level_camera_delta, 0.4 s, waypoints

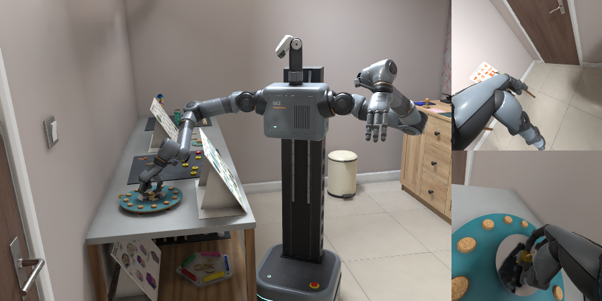R -364 701 1632, -2 100 1, -91 -1 -42, 10, tips 15 28 107, 26 64 109, 6 45 64, -14 43 56. L 483 386 1338, 0 100 0, 40 0 92, 96, tips 17 13 122, 29 -106 123, 6 -107 125, -18 -107 121. Base. Camera 736, -2 30 95, 100 5 0

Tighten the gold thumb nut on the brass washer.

R499499500500490499505t499496500i500503500m500499501r500499500 L499500500 B500500500
